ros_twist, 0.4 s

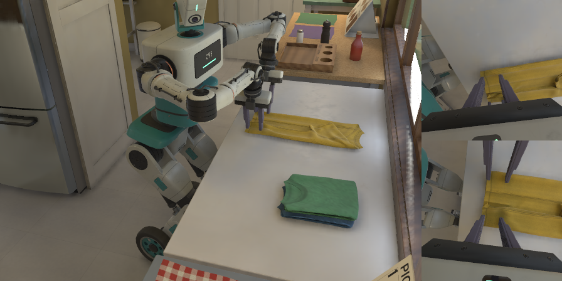R 346 -10 788, -4 25 -97, 99 15 0, 41. L 326 117 792, 6 -34 -94, 99 14 1, 41. Base. Camera 888 -1305 1601, -42 74 -53, 88 48 -3

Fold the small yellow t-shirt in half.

right_twist: {linear: {x: 0.000, y: 0.000, z: -0.023}, angular: {x: 0.00, y: 0.00, z: 0.00}}
right_gripper: {position: 0.041}
left_twist: {linear: {x: 0.000, y: 0.000, z: -0.008}, angular: {x: 0.00, y: 0.00, z: 0.00}}
left_gripper: {position: 0.041}
cmd_vel: {linear: {x: 0.000, y: 0.000}, angular: {z: 0.000}}
